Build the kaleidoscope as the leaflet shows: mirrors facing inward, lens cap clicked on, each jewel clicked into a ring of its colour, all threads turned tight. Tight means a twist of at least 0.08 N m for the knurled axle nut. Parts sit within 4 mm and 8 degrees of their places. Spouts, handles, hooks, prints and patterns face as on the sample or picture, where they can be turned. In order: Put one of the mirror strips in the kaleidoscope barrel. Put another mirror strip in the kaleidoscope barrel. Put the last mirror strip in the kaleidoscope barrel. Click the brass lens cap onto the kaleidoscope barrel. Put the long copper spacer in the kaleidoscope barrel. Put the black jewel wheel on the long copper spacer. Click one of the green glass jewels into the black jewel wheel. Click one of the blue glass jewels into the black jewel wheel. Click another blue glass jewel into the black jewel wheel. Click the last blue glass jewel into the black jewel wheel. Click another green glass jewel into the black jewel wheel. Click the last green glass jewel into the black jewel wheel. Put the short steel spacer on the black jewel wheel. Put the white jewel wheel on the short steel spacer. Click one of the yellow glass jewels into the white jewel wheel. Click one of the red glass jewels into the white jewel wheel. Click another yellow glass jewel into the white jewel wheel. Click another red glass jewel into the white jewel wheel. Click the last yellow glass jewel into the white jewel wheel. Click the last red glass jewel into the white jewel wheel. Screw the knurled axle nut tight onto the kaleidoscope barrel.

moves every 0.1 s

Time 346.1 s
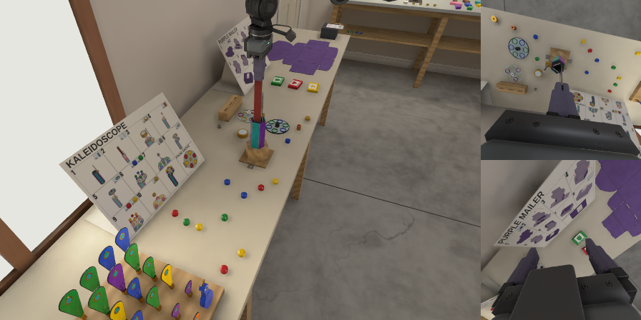C542 R515608633489598515584501555094e606583620 L509614467500600500461500408002e536505410

L500531500
L501539500
L501543500
L500544500
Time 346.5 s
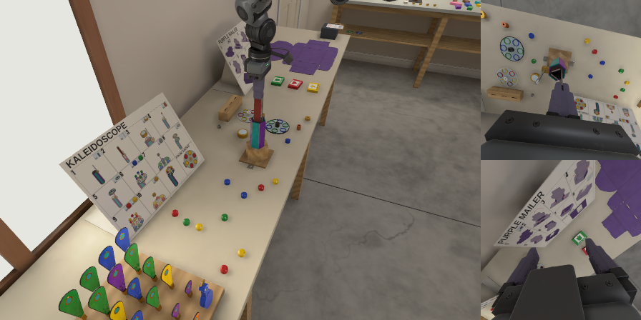C542 R515608633489598515584501555094e606583620 L509632467500600500461500408002e528510414

L500543500
L500540500e481517517
L500532499
L500522499500500500510
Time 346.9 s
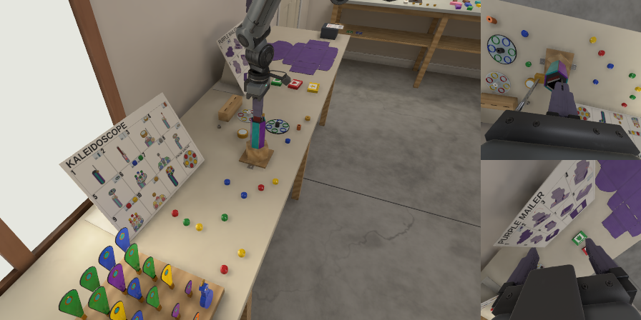C542 R514608633489598515584501555094e606582620 L509648467500600500461500408002e520518422

L500511500
hold
hold
hold
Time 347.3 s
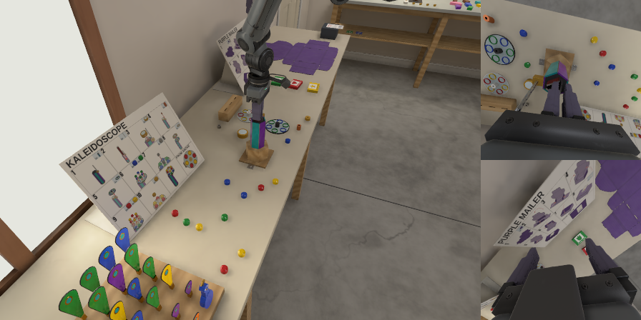C542 R515608633489598515584501555094e606582620 L509650467500600500461500408012e519520423

hold
L500498500
L499492499500501500500
L496486498500503500540
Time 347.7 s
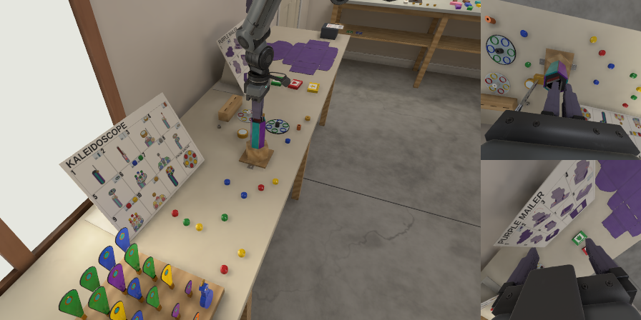C542 R515608633489598515584501555094e606583620 L508648467500600500460500408012e520519422

L488489495500509500540
L482496497500514500540
L477504513500512500540
L474510532500506500537
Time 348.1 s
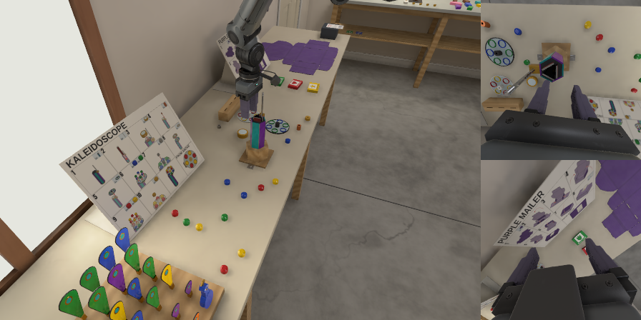C542 R515608633489598515584501555094e606583620 L500647470500600500446500416051e518518423

L476513544500500500500e469518536
L481514548500496500500e470518540
L483516549500496500500
L486520548500497500500
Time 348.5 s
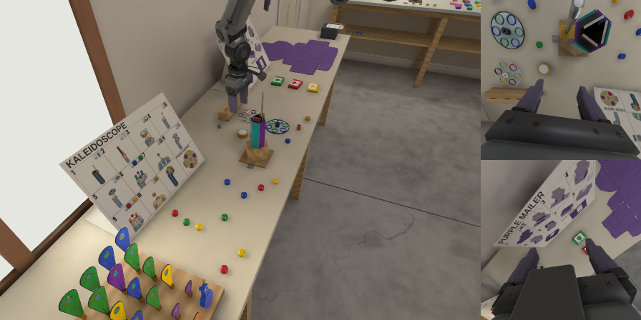C542 R514608633489598515584501555094e606583620 L491654491500600500449501414066e506527441

L493530540500503500500
L499540531500509500500
L506545519500514501500e497529537
L511546510500517501500
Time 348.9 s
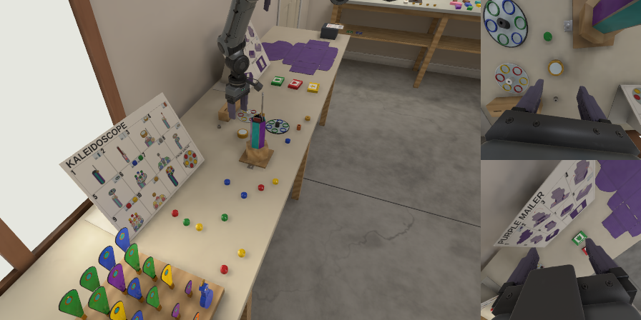C542 R514608633489598515584501555094e606583620 L491669503500600500439500421066e502540459

L512545504500518500500
L511543504500517500500
L508533504500512501500
L505522502500506501500
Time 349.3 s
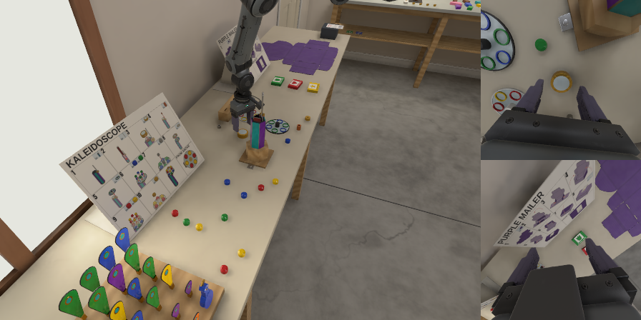C542 R515608633489598515584501555094e606583620 L496687505500600500422500438066e506552470

L501511499
L500503500500501500500
hold
hold
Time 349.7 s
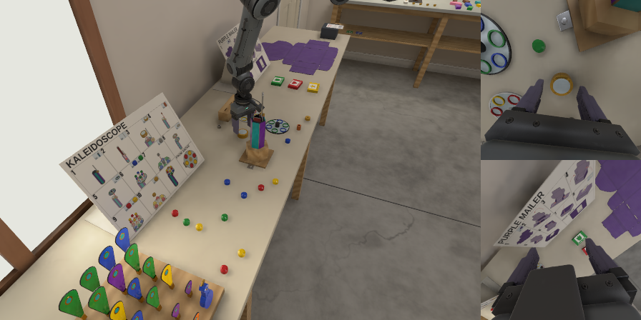C542 R514608633489598515584501555094e606583620 L496690505500600500420500440066e507554472

L499507500
L498514500e505509512
L500514501e506509512
L500510500e506507508
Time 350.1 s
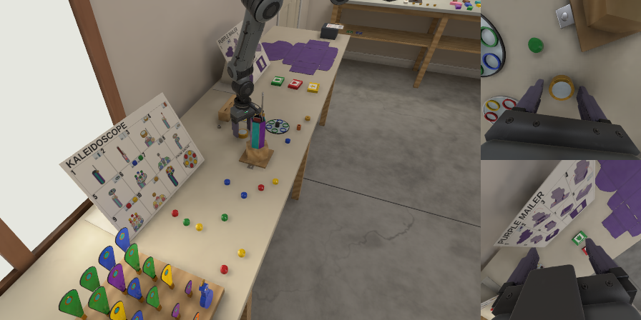C542 R515608633489598515584501555094e606583620 L496695505500600500420500440066e509557476

L500506499
hold
hold
L499499501500500500460
L499500500500500500460
